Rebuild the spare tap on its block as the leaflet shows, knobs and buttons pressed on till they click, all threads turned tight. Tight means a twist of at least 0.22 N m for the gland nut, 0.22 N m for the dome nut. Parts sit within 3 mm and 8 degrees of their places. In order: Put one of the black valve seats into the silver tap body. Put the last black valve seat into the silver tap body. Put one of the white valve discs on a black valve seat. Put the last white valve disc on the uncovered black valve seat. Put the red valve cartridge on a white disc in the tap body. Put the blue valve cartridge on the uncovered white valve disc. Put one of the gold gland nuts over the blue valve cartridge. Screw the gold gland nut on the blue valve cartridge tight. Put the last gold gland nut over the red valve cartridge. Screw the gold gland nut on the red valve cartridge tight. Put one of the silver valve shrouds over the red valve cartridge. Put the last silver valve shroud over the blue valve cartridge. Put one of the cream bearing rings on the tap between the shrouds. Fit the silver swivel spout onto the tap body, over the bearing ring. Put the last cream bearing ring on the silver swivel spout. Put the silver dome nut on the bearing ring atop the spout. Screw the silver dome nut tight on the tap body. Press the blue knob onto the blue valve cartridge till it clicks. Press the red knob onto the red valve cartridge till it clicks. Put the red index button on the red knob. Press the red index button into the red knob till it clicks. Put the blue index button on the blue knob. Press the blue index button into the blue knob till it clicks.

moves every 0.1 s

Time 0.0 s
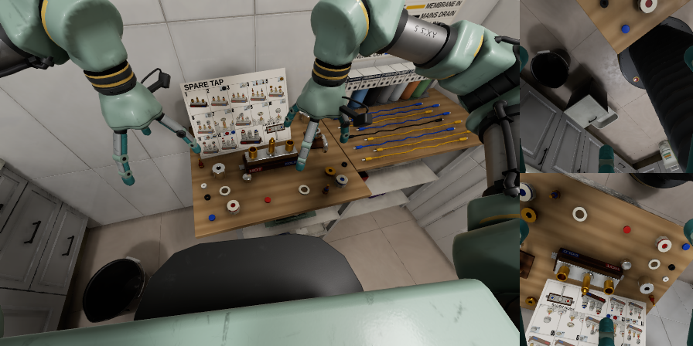C553 R531582334500600500401500490142t500418647i571541647m429541647e598541321 L446579324500600500599500510142t500582647i571459647m429459647e384535294 E494553

R500499499t500501500i499500500m501500500 L500499499
Rt500509500i492496500m508496500 L494499496
Rt500512500i490494500m510494500 L484499491
Rt500511500i491494500m509494500 L468499484
Rt500508499i491495499m509495499 L453498477
Rt500506500i491495500m509495500 L441498471
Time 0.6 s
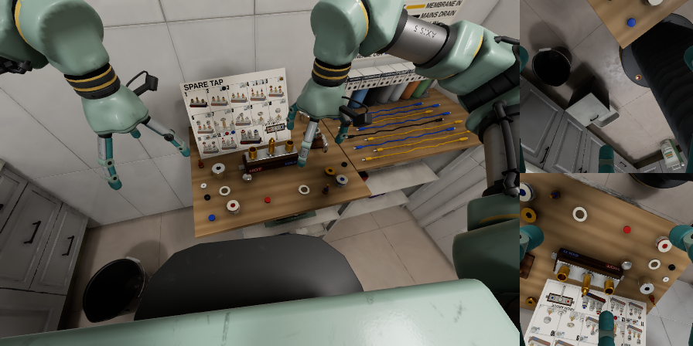C553 R531582334500600500401500490120t500432647i559534647m441534647e598541321 L439579320500600500599500510142t500582647i571459647m429459647e378535287 E494553

Rt500505500i491495500m509495500 L434498467
Rt500506500i490494500m510494500 L431499466
Rt500507500i490494500m510494500 L431499466
R501499499t500508500i490494500m510494500 L435499468
Rt500508500i490494500m510494500 L441499470
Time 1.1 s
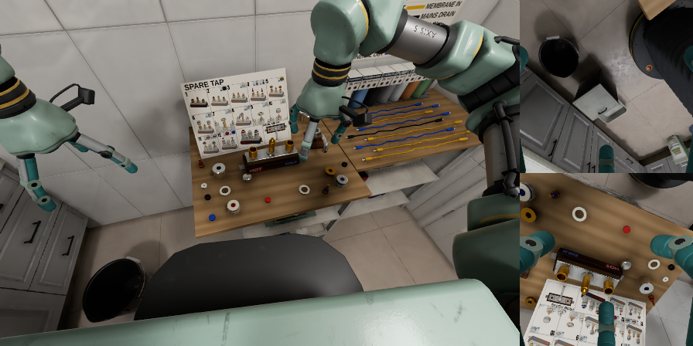C553 R531582335500600500401500490091t500442647i544526647m456526647e598541321 L413579309501600500599499510142t500582647i571459647m429459647e363538262 E494553

Rt500508500i490494500m510494500 L451499475
Rt500508500i490494500m510494500 L461499480
Rt500508500i489494500m511494500 L473498486
Rt500511500i489494500m511494500
Rt500512500i489494500m511494500
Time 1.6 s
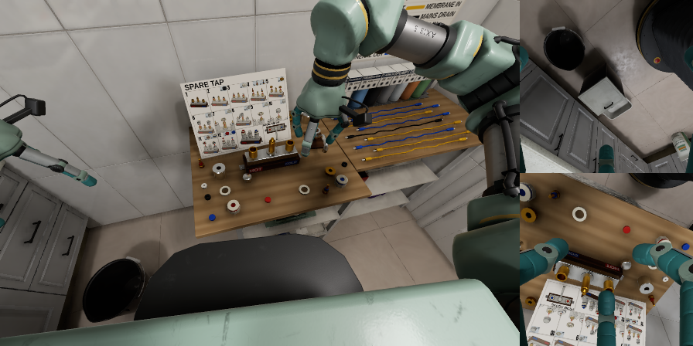C553 R531582335500600500401500490059t500455647i529517647m471517647e598541321 L398579302501600500599499510142t500582647i571459647m429459647e358541247 E494553

Rt500512500i495497500m505497500
Rt500512500i495497500m505497500
Rt500512500
Rt500505498i491495497m509495497
Rt500514494i480488490m520488490
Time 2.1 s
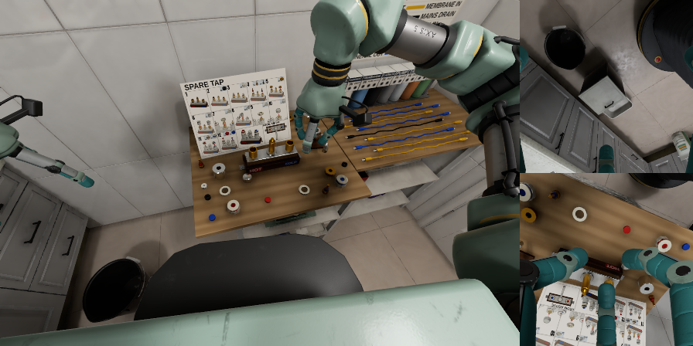C553 R531582335500600500401500490034t500473646i521512647m479512647e598541321 L397579301500600500599500510142t500582647i571459647m429459647e358541247 E494553

Rt500504499i496497498m504497498
R502498498t500510498i491495496m509495496 L502497498
Rt500494503i510506505m490506505
Rt500496502i510506504m490506504
R502498498
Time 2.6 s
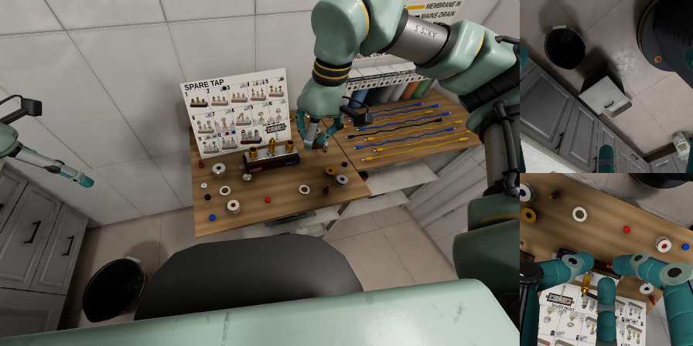C553 R532582334500600500401500490024t500477645i516509645m484509645e598541321 L397579301500600500599500510142t500582647i571459647m429459647e358541247 E494553

Rt500499501
hold
hold
R509502505
R517506511
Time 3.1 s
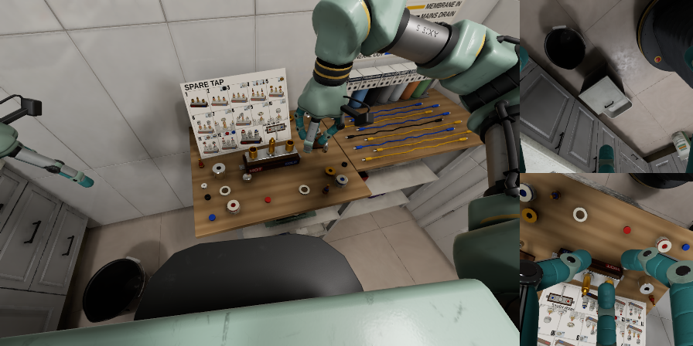C553 R533582335500600500401500490032t500476646i521512646m479512646e599541321 L398579301500600500599500510142t500582647i571459647m429459647e358541247 E494553

R529517521
R538527528
R545537533
R548543536
R550546537
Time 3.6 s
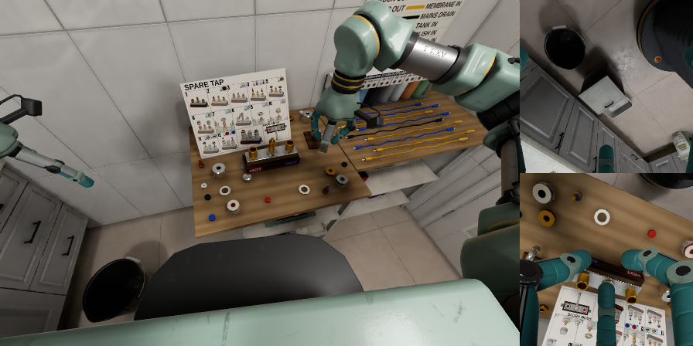C553 R547594346500600499401500490033t500476646i521512646m479512646e608546316 L397579301500600500599500510142t500582647i571459647m429459647e358541247 E494553

R550548537
R550548537
R550549537
R549549537
R549550536
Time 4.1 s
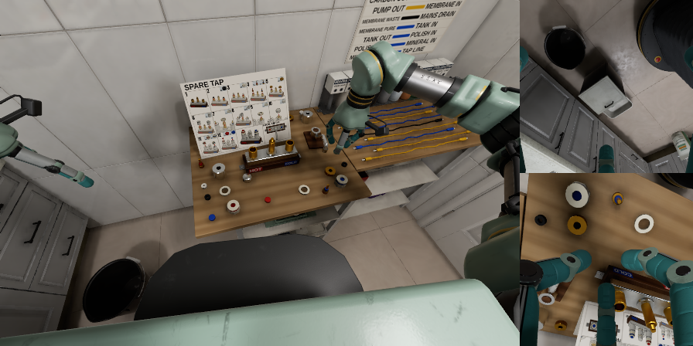C553 R565613361500600499401500490033t500476646i521512646m479512646e614555311 L397579301500600500599500510142t500582647i571459647m429459647e358541247 E494553

R549550536
R548551536
R547551535
R545550534
R541547530
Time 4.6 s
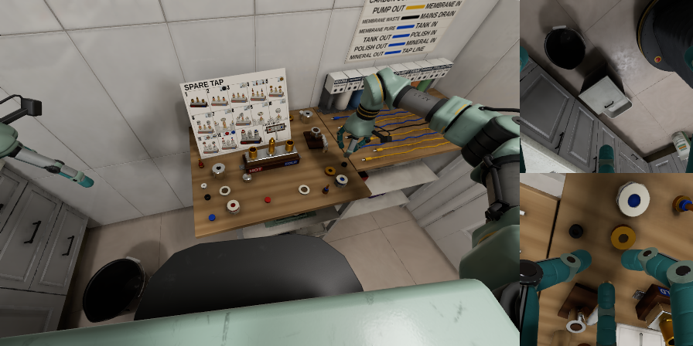C553 R583633375500600499401500490033t500476646i521512646m479512646e613564311 L397579301500600500599500510142t500582647i571459647m429459647e358541247 E494553

R535542526
R526535520
R518528514
R510518508
hold
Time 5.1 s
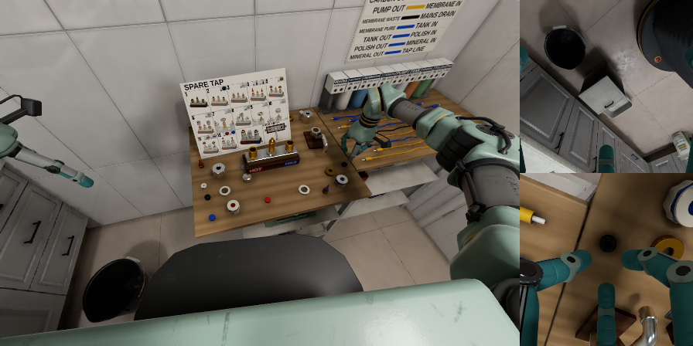C553 R592645382500600499401500490033t500476646i521512646m479512646e607571314 L397579301500600500599500510142t500582647i571459647m429459647e358541246 E494553

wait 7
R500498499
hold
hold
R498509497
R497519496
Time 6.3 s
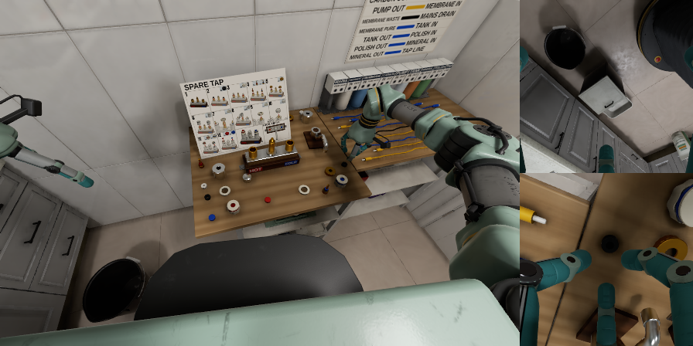C553 R592646382500600500401500490033t500476646i521512646m479512646e606572314 L397579301500600500599500510142t500582647i571459647m429459647e358541246 E494553

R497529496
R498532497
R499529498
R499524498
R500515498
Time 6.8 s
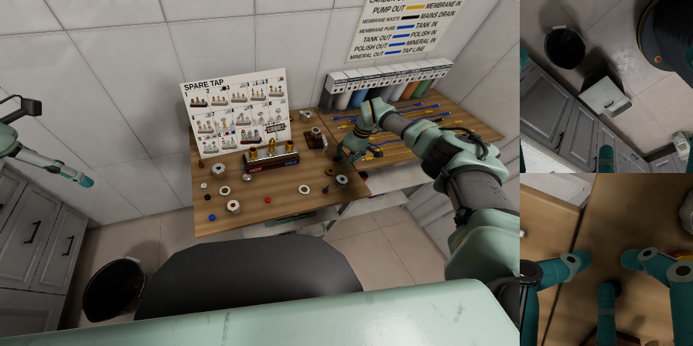C553 R591657382500600500401500490033t500476646i521512646m479512646e603578314 L397579301500600500599500510142t500582647i571459647m429459647e358541246 E494553

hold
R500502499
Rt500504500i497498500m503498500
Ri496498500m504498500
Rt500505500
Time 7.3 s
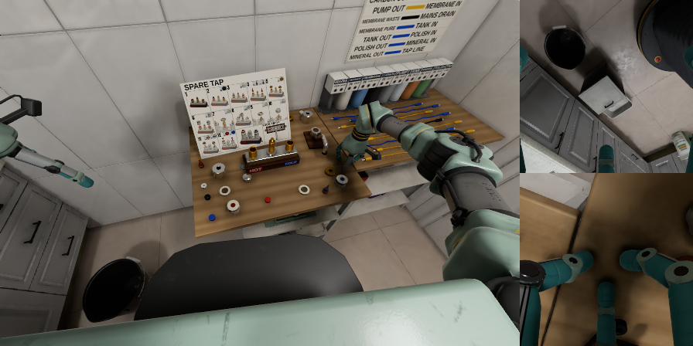C553 R591659382500600500401500490028t500478646i519511646m481511646e602579315 L397579301500600500599500510142t500582647i571459647m429459647e358541247 E494553

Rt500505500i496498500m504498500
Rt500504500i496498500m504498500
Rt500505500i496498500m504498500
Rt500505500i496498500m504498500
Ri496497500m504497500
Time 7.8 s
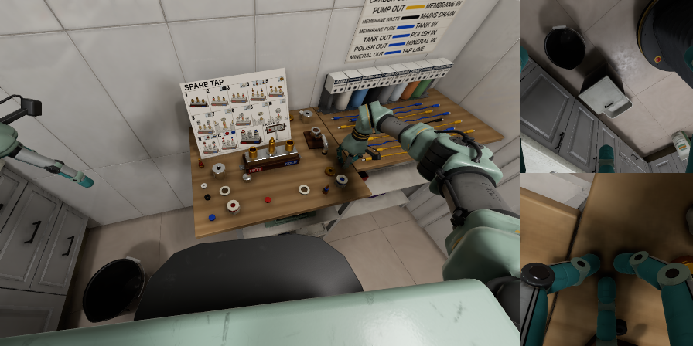C553 R591659382500600500401500490015t500485646i514508646m486508646e602579315 L397579301500600500599500510142t500582647i571459647m429459647e358541246 E494553

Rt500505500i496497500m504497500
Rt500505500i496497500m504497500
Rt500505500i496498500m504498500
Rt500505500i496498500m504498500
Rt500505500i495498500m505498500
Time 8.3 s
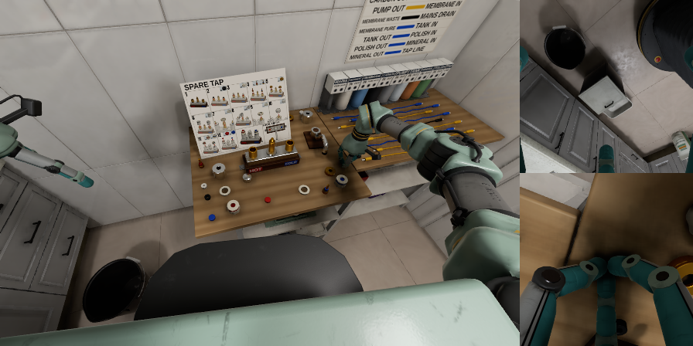C553 R591659382500600500401500490002t500492647i508505647m492505647e602579315 L397579301500600500599500510142t500582647i571459647m429459647e358541246 E494553

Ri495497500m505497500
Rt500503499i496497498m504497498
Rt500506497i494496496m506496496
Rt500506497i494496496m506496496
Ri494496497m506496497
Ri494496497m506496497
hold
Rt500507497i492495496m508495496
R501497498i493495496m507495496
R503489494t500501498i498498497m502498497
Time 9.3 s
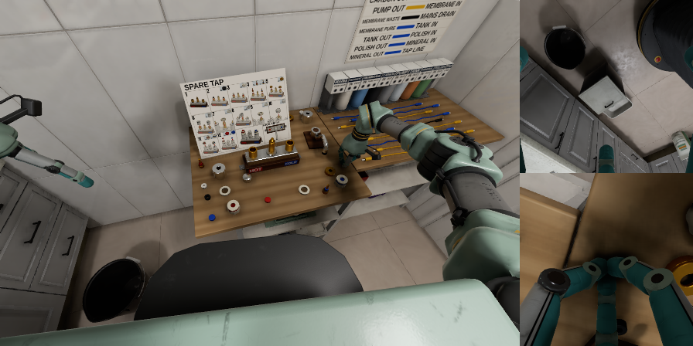C553 R591659382500600500401500490000t500494647i507504648m493504648e602579315 L397579301500600500599500510142t500582647i571459647m429459647e358541246 E494553

R507479488t500490499i507504499m493504499
R515466477t500483499i514507499m486508499
R522457467t500484500i514508500
R529452457
R532450451t500496500
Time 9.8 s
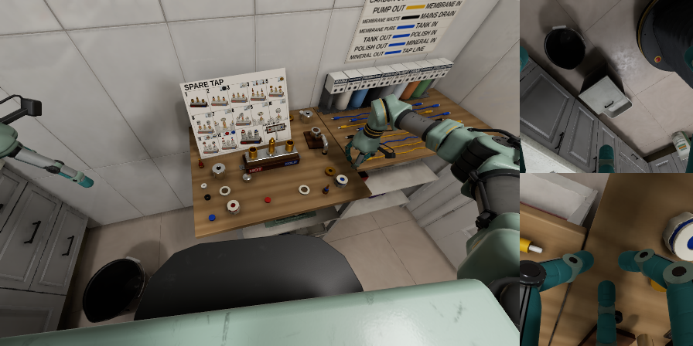C553 R597648374500600500401500490029t500477647i520511646m481511646e615572307 L397579301500600500599500510142t500582647i571459647m429459647e358541246 E494553

R534451448m498501500
R534453447
R532458450
R529464455
R523476463
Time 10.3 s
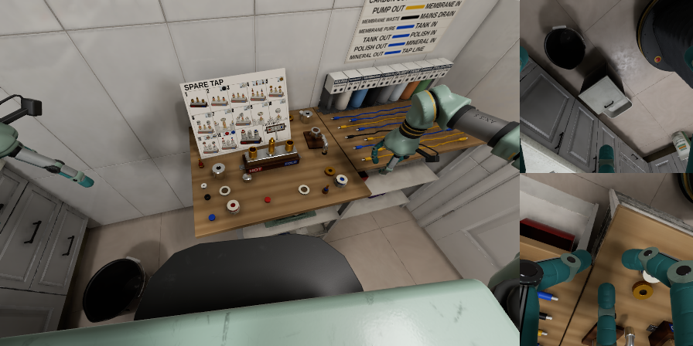C553 R609631355500600501401500490033t500476647i522512646m479512646e632562289 L397579301500600500599500510142t500582647i571459647m429459647e358541247 E494553

R518487471
R511495482
hold
hold
hold
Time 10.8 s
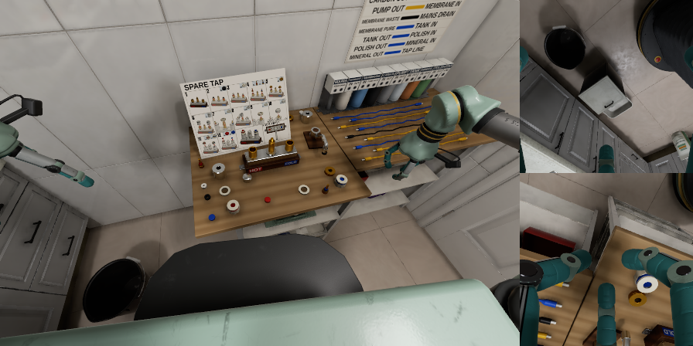C553 R614628348500600500401500490033t500476647i522512646m479512646e636560282 L397579301500600500599500510142t500582647i571459647m429459647e358541247 E494553

hold
hold
B501499504
B502494514
B504488530
B507482546
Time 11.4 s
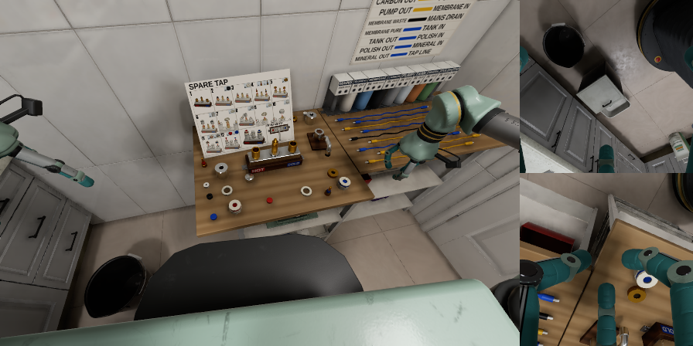C553 R614628348500600500401500490033t500476647i522512646m479512646e638560282 L398579301500600500599500510142t500582647i571459647m429459647e359541247 E494553

B510478559
B511474569
B512471575
B512471577
R500498498 B512472574
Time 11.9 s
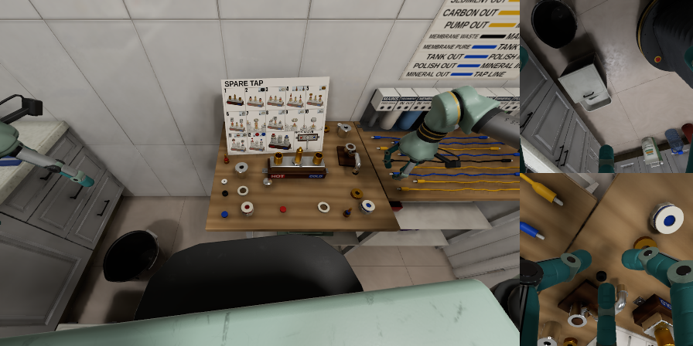C553 R614628348500600500401500490033t500476647i522512646m479512646e636560282 L397579301500600500599500510142t500582647i571459647m429459647e357541247 E494553

B511475567
B509478557
B507483544
B504489528
B502496512
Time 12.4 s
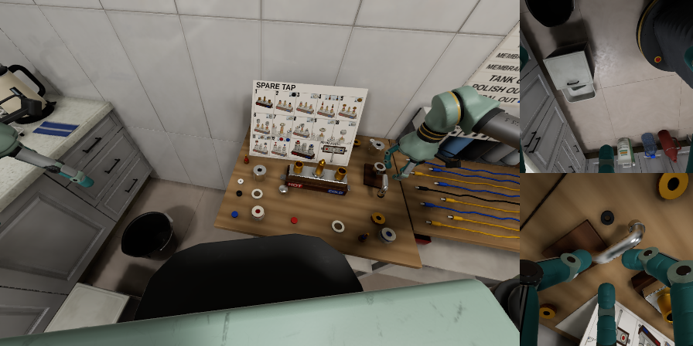C553 R613628348500600500401500490033t500476647i522512646m479512646e636560281 L397579301500600500599500510142t500582647i571459647m429459647e357541246 E494553

hold
hold
hold
hold
hold
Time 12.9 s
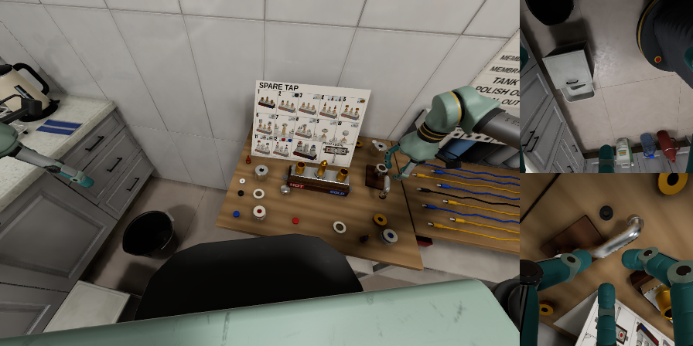C553 R614628348500600500401500490033t500476647i522512646m479512646e637560282 L397579301500600500599500510142t500582647i571459647m429459647e358541247 E494553

hold
hold
hold
hold
E490499
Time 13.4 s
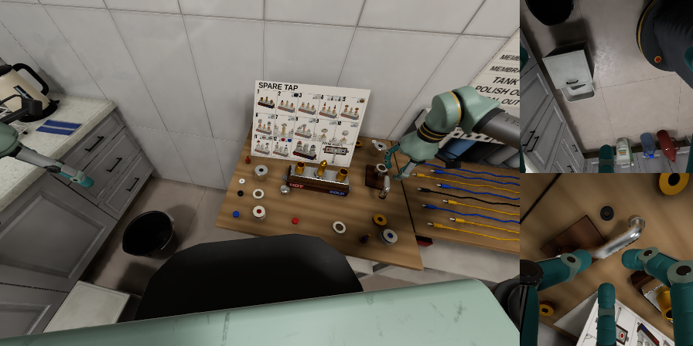C553 R614628348500600500401500490033t500476647i522512646m479512646e637560282 L397579301500600500599500510142t500582647i571459647m429459647e358541247 E494553

E465496
E434492
E411490
E408489
E429492
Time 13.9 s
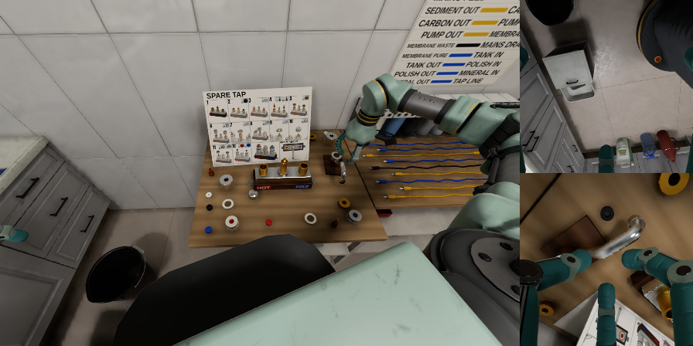C551 R574629376500600500408500461033t500476647i522512646m479512646e616560319 L381579267500600500592500540142t500582647i571459647m429459647e360541203 E477551

hold
hold
hold
hold
hold
hold
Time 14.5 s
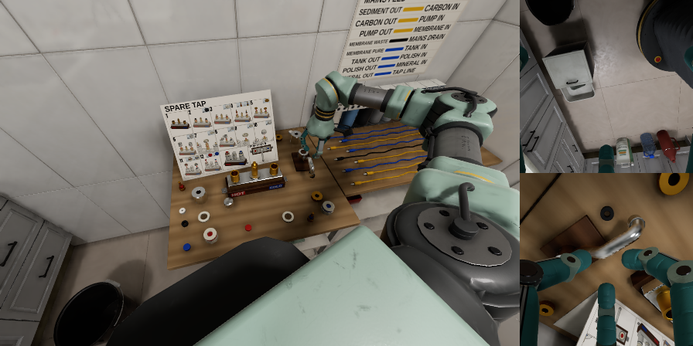C550 R552629384500600500415500448033t500476647i522512646m479512646e602561334 L378580249500600500585500552142t500582647i571459647m429459647e365541183 E468550

R500499497500501500500t500499500i501500500m499501500
R500502488500505500500t500496500i503502500m497502500
R499506476500511500500
R499513465500516500500i502501500
R499519460500519500500
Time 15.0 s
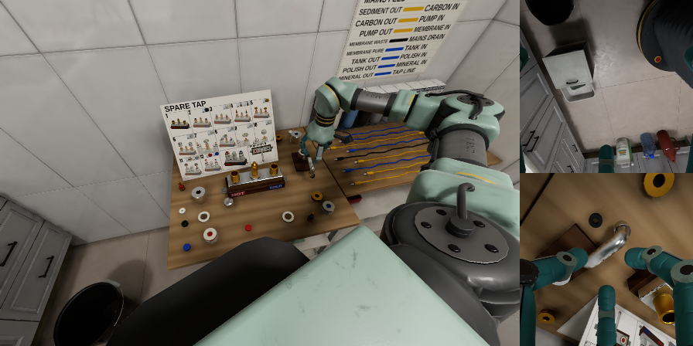C550 R552631378500600500410500457040t500472647i524514647m476514646e604561332 L378580249500600500585500552142t500582647i571459647m429459647e365541183 E468550

R499526468500515500500
R500531480
R500533492
R499532497
R498526499
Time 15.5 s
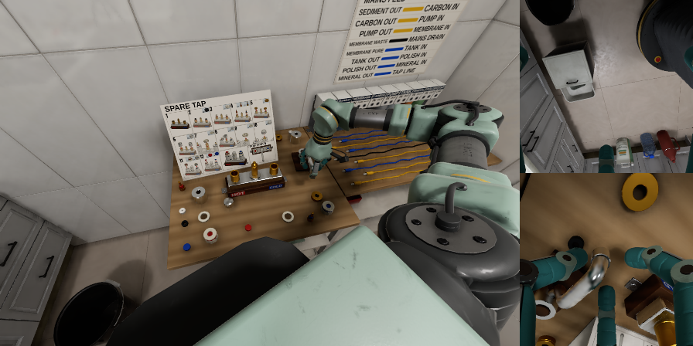C550 R552643372500600500406500467040t500472647i524514647m476514646e606564331 L377580249500600500585500552142t500582647i571459647m429459647e365541183 E468550

R497518498
R493509497
R489503497
R484500497
R480499497
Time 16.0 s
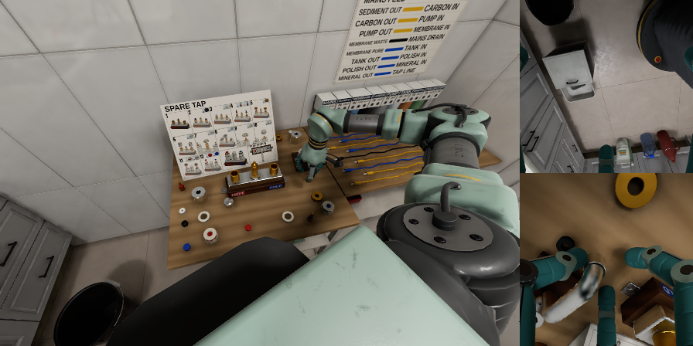C550 R548647371500600500406500467040t500472647i524514647m476514646e603567332 L378580249500600500585500552142t500582647i571459647m429459647e365542183 E468550

R476499498
R473499498
R471499500
R471499502
R473498503
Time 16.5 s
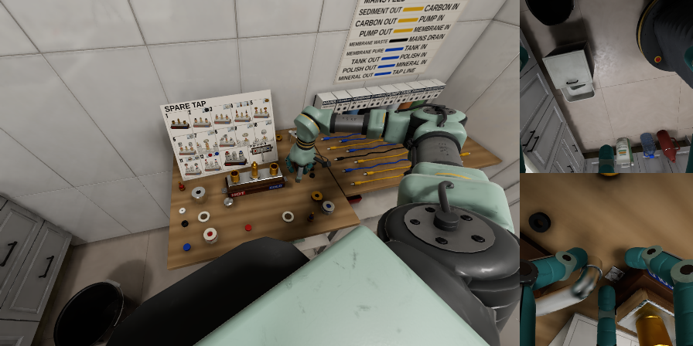C550 R538647371500600500406500467040t500471647i524514647m476514646e597569336 L378580249500600500585500552142t500582647i571459647m429459647e365542183 E468550

R476498504
R481499504
R486498504
R492494501
R499488499
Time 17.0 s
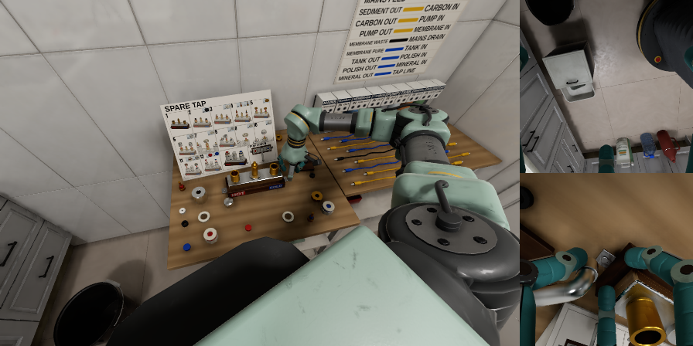C550 R532647373500600500406500467040t500471647i524514647m476514646e592571340 L378580249500600500585500552142t500582647i571459647m429459647e365542183 E468550

R502479498
R503472498
R503467498
R503467497
R503475497
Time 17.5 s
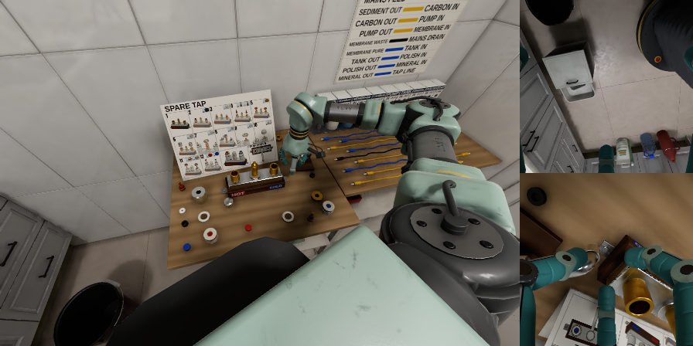C550 R532636372500600500406500467040t500472647i524514647m476514646e594567339 L378580249500600500585500552142t500582647i571459647m429459647e365542183 E468550

hold
hold
hold
hold
hold
R508494502501496500500t500505500i496498500m504498500
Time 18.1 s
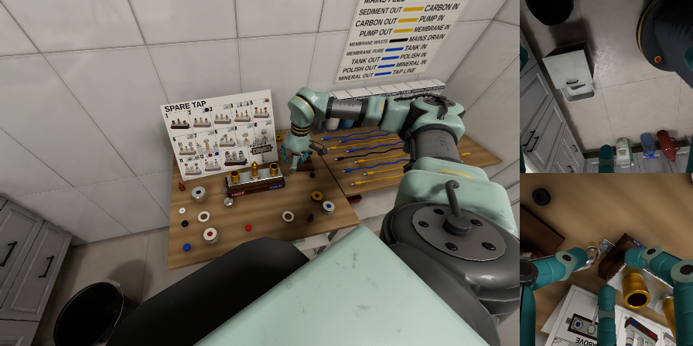C550 R533634372500600500406500467040t500472647i524514647m476514646e594566339 L378580249500600500585500552142t500582647i571459647m429459647e365541183 E468550

R517490505501492500500
R533491511501485501500t500502500i498499500m501499500
R546498516501480501500t500505498i493496497m507496497
R555512519501476501500t500501500i499499500m501499500
R556524520501474501500t500506499i493496498m506496498
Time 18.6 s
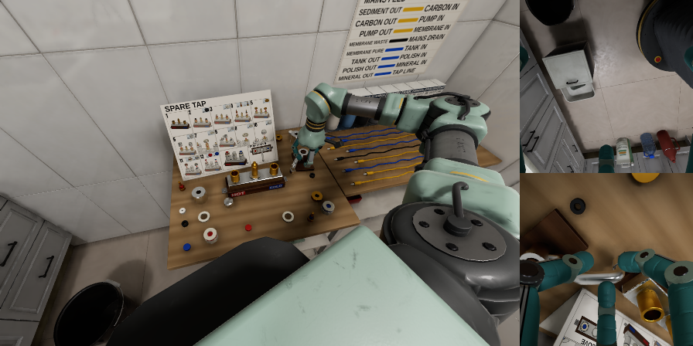C550 R546634377499600501415500447027t500478646i519511645m482511645e601563335 L378580249500600500585500552142t500582647i571459647m429459647e365542183 E468550

R547535516501475501500t500509497i489494495m511493495
R534540511501477501500t500499501i502501501m498501501
R521539506502481501500e500507499
R511533502502485501500
R504522500
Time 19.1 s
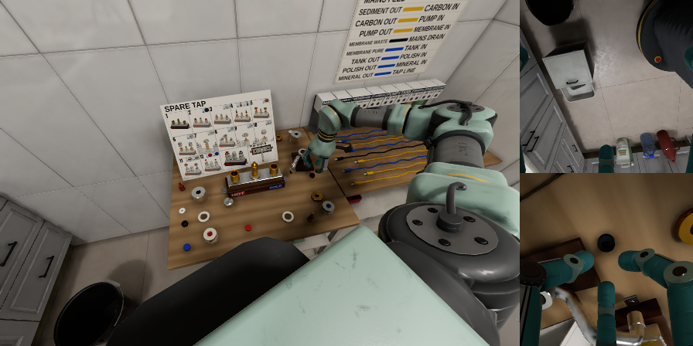C550 R557648381497600502432500426028t500478647i519511646m481511646e604565332 L377580249500600500585500552142t500582647i571459647m429459647e365542183 E468550

R502511500501495500500t500499500
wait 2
R500499499
hold
R500500499
R500506499
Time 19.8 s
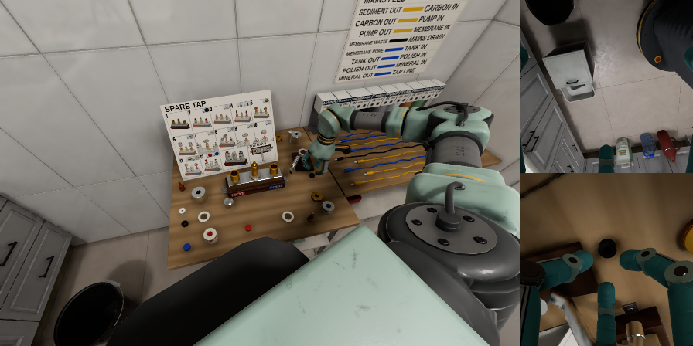C550 R558651381497600502435500424030t500477647i520511646m480511646e604566332 L378580249500600500585500552142t500582647i571459647m429459647e365542183 E468550

R500513498
R500520498
R500522499
R500521499
R500517499
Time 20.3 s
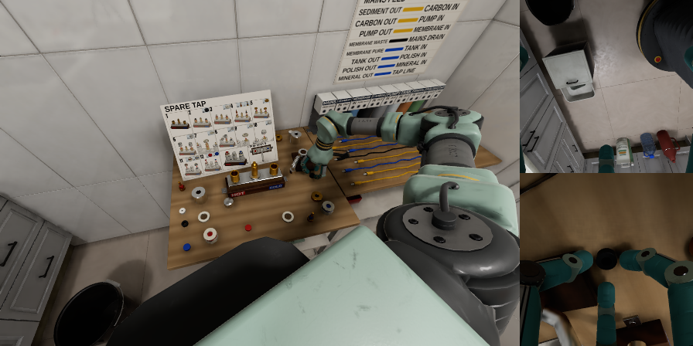C550 R557657381497600502434500424030t500477647i520511646m480511646e602569333 L378580249500600500585500552142t500582647i571459647m429459647e365542183 E468550

R501511499
hold
hold
Rt500504500i497498500m503498500
Rt500505500i496498500m504498500
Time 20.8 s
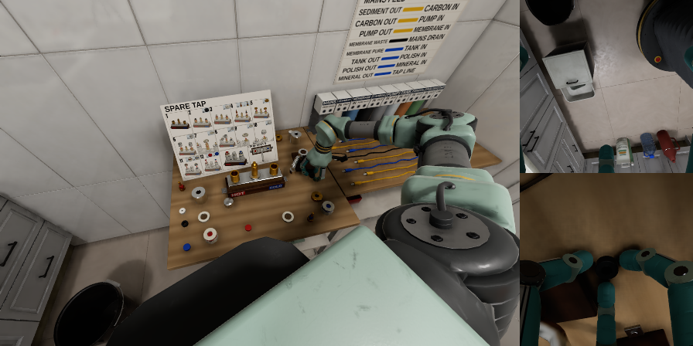C550 R558660381497600502434500424029t500478647i520511647m480511646e602570333 L378580249500600500585500552142t500582647i571459647m429459647e365542183 E468550

Rt500505500i496498500
Rt500505500i496498500m504498500
Rt500505500i496498500m504498500
Rt500505500i496498500m504498500
Rt500502499i497498499m503498499
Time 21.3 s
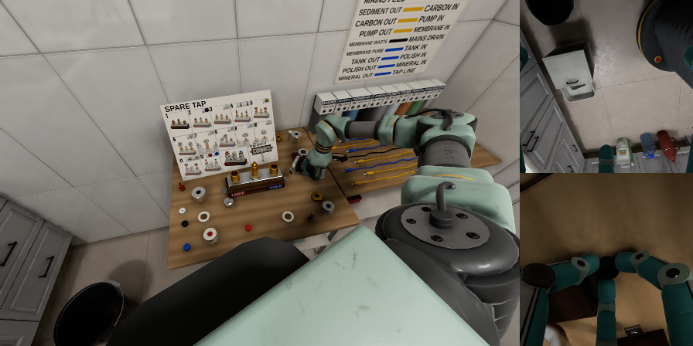C550 R558660381497600502434500424018t500484647i515509647m485509647e602570333 L378580249500600500585500552142t500582647i571459647m429459647e365542183 E468550

Rt500504497i494496496m505497496
hold
Ri494497497
Rm504498498
hold
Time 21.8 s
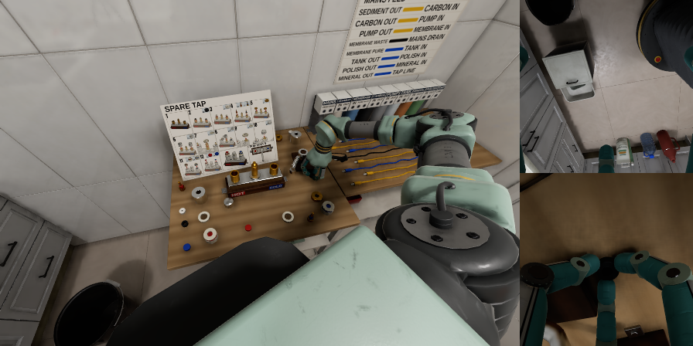C550 R558660381497600502434500424017t500484646i515509646m485509645e602570333 L378580249500600500585500552142t500582647i571459647m429459647e365542183 E468550

hold
R500490499
R500479499
R499463499499500500500
R499450499
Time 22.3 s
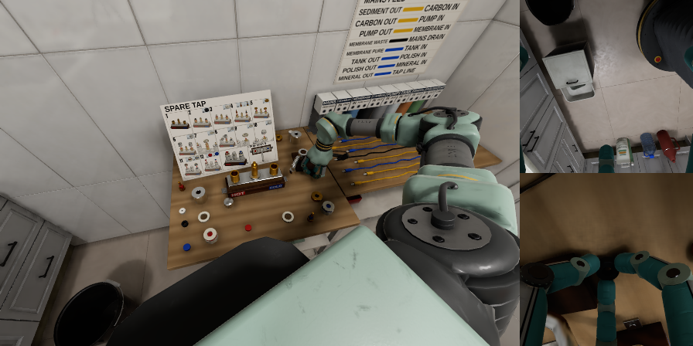C550 R557656381497600502434500425017t500484646i515509646m485509645e603568332 L378580249500600500585500552142t500582647i571459647m429459647e365542183 E468550

R496439499
R489434498499500500500
R472444495499500499500
R454458491
R439471489498500499500
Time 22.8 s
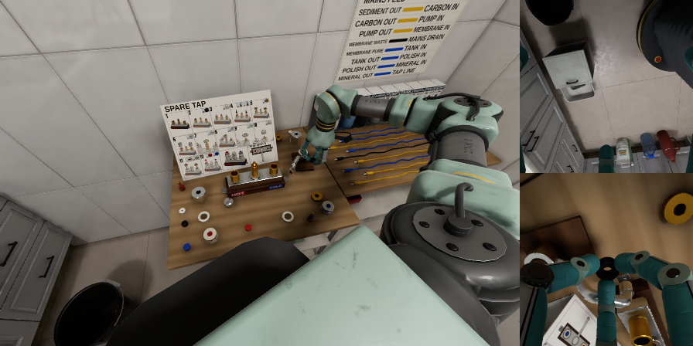C550 R551635381498600501434499425017t500484646i515509646m485509645e603562333 L377580249500600500585500552142t500582647i571459647m429459647e365542183 E468550

R432478488
R430481488
R431483488499500499500e451501529
R437486489e453498526
R446490490499500499500e456499522
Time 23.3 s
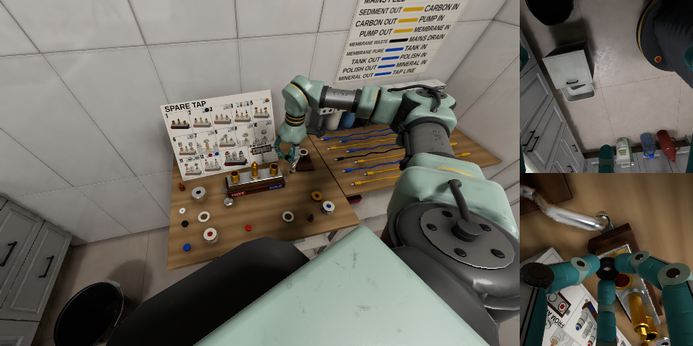C550 R525628376499600499434499425017t500484646i515509646m485509645e588562343 L378580249500600500585500552142t500582647i571459647m429459647e365542183 E468550

R461500493
R476508495
R489510497
R496507498
hold
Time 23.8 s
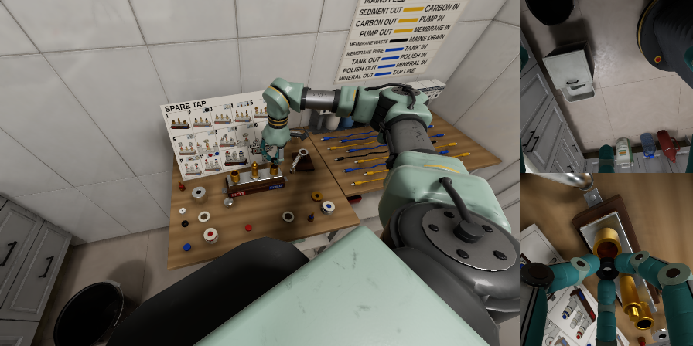C550 R515630375500600498434499425017t500484646i515509646m485509645e580564347 L378580249500600500585500552142t500582647i571459647m429459647e366542182 E468550

hold
hold
hold
R502502499
R503506498
R504511498
